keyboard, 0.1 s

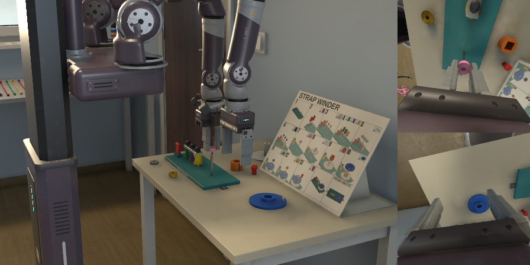R 98 459 1354, 0 100 0, -42 0 91, 94. L 40 527 1641, -1 100 0, 91 0 42, 26. Base. Camera 629, 0 28 96, 100 0 0

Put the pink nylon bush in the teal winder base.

L> f2 x10
